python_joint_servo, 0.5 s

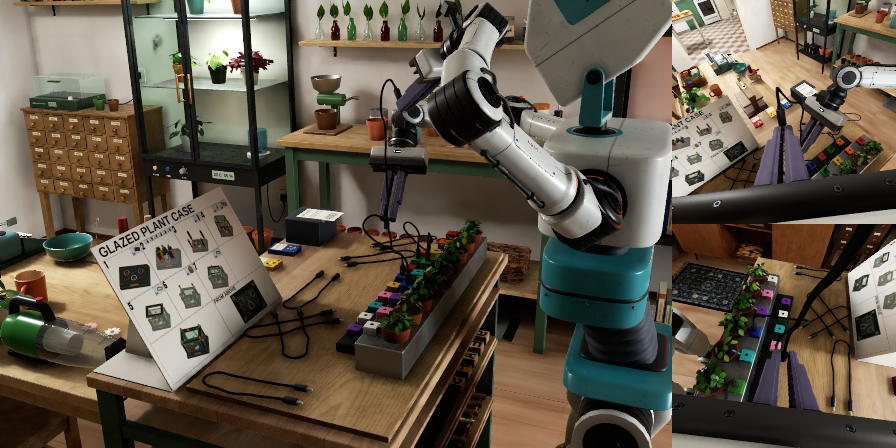R joints 95 38 -88 87 125 -67 -50, 497 -33 202, -7 67 -74, 100 7 -2, 12. L joints 141 40 -86 115 -79 74 54, 428 46 471, 69 -37 -61, -49 -87 -2, 4. Torso joints 399. Base. Camera -57 1386 721, 41 -85 -33, -90 -43 -3
right.servo_j([1.658, 0.670, -1.538, 1.526, 2.189, -1.167, -0.868])
right.gripper.move(0.012)
left.servo_j([2.469, 0.699, -1.494, 1.998, -1.386, 1.285, 0.944])
left.gripper.move(0.004)
torso.move(0.399)
base.move(0.000, 0.000, 0.000)

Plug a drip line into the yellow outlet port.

right.servo_j([1.557, 0.671, -1.639, 1.591, 2.081, -1.010, -0.896])
right.gripper.move(0.000)
left.servo_j([2.428, 0.626, -1.715, 2.268, -1.771, 1.339, 1.493])
left.gripper.move(0.000)
